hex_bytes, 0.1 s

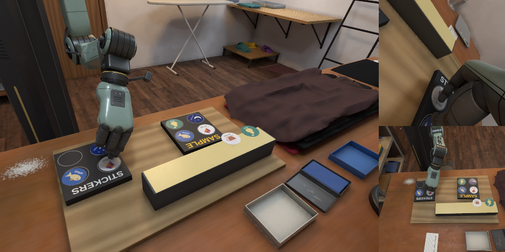R -185 397 449, -37 93 -8, 40 8 -91, 12, tips 19 34 148, 21 78 150, 8 53 89, -13 48 80. Base. Camera 457, 3 58 82, 100 -6 0

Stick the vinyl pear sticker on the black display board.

7E3804822800800800E55800800800800800800800800800800800800800800800
